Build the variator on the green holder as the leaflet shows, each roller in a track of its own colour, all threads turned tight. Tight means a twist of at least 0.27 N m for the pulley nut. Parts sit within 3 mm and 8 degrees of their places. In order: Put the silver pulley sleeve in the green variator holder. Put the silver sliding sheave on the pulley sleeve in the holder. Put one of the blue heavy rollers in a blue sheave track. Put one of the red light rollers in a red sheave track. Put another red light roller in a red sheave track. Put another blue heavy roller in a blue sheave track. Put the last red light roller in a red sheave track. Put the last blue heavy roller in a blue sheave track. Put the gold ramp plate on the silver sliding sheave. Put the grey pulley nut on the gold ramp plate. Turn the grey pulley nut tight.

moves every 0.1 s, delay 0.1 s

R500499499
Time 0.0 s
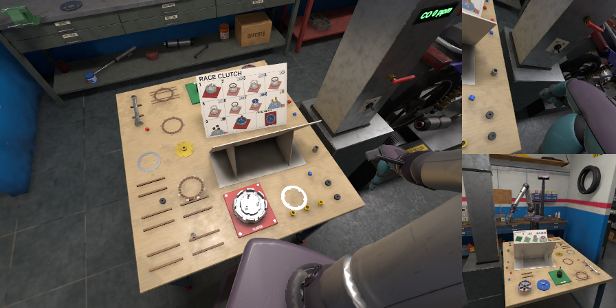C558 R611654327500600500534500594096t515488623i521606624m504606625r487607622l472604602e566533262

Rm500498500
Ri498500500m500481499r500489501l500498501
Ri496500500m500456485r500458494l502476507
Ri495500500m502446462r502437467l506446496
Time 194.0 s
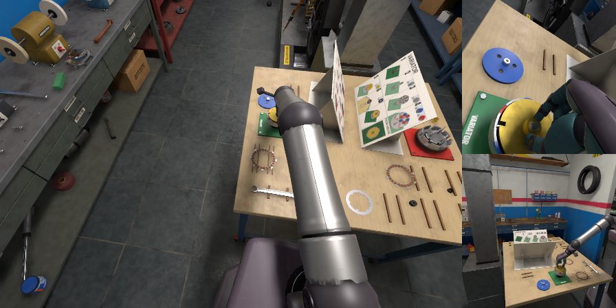C558 R560703431499600501543500590010t515529624i515563625m507545563r490543556l478541551e542603330

R501502498
hold
R500501498500500501500
hold
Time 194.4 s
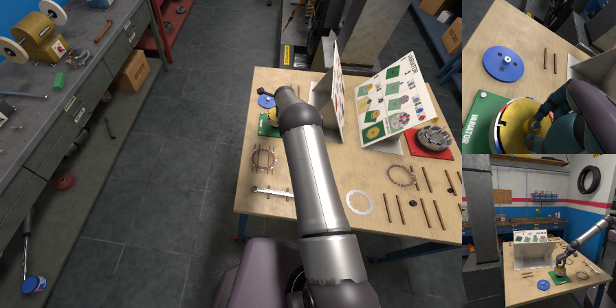C558 R560704431499600500543501590010t515529624i515563625m507545563r490543556l478541551e542604330

R501501499500499501500
R501501499
R501501499
R501501499
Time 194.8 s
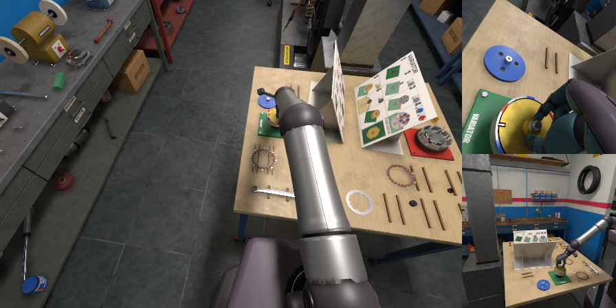C558 R560704431498600500542501591010t515529624i515563625m507545563r490543556l478541551e543605330

R500501498
R500502498499500500500
R500503498
hold
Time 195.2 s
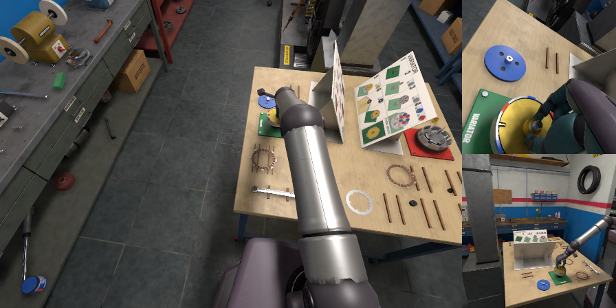C558 R560705431498600500542501591010t515529624i515563625m507545563r490543556l478541551e543605330

hold
hold
hold
R501502498500499500500
hold
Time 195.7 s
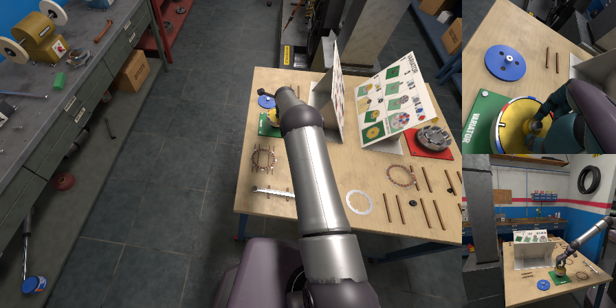C558 R560705431498600499542501591011t515528624i515562625m507545563r490543556l478541551e544606330

R501499499500500500500
hold
hold
hold
hold
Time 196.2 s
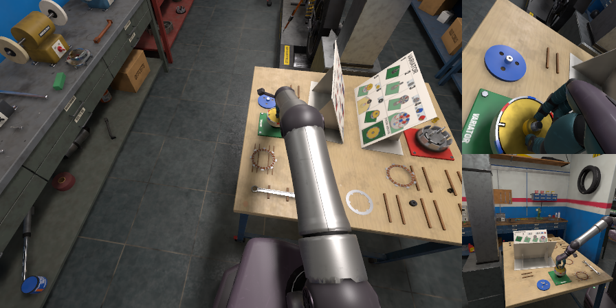C558 R560705431498600499542501591011t515528624i515562625m507545563r490543556l478541551e544606330

Rt501513497i502488497
Rt500505499i501495499
Rt500499500i500501500
Rt500497500i500503500
Rt500496500i499505500
Rt500496500
Rt501498500i500504500
hold
